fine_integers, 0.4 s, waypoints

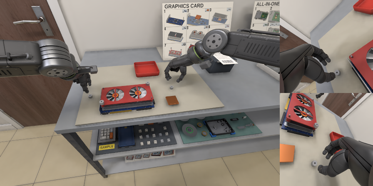R 525 -213 60, 0 0 -100, 58 81 0, 26, tips 13 20 104, 20 62 105, 5 57 105, -9 34 55, -18 33 50. L 516 145 65, 0 0 -100, -100 -8 0, 27, tips 13 -19 105, 20 -59 105, 5 -59 105, -8 -34 54, -18 -33 49. Base. Camera 134 -12 386, 70 -10 -71, -14 -99 0
52455,-21297,5957,-9608,-29903,-53,2645,1298,2035,10377,2014,6154,10469,525,5726,10458,-850,3366,5493,-1785,3266,4950,51551,14511,6484,23034,-21314,23,2719,1309,-1922,10474,2017,-5910,10534,544,-5893,10513,-841,-3382,5445,-1829,-3341,4853,0,0,0

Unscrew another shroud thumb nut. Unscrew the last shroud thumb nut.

52261,-18583,8793,-16084,-26942,-37,2324,1295,2159,10407,1923,6020,10520,525,5607,10484,-856,3357,5431,-1736,3248,4935,49540,12934,8887,15914,-27038,-76,2128,1213,-2228,10399,2019,-5675,10535,543,-5653,10515,-839,-3376,5607,-1775,-3274,5039,15,-1,-1
